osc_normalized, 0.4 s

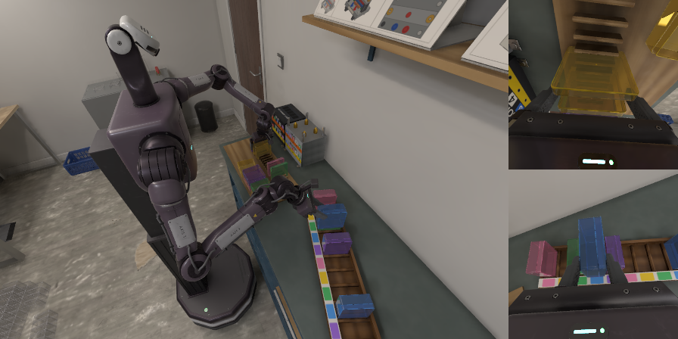R 543 -267 210, 68 -18 -71, -26 -97 0, 41. L 487 382 77, -5 37 -93, -99 -13 0, 110. Base. Camera 225 -732 943, 13 72 -68, 96 -27 -10

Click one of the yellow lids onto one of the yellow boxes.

[0.000, 0.000, 0.000, 0.000, 0.000, 0.000, 0.32, 0.000, 0.002, -0.010, 0.000, 0.000, 0.000, -0.62, 0.000, 0.000, 0.000]
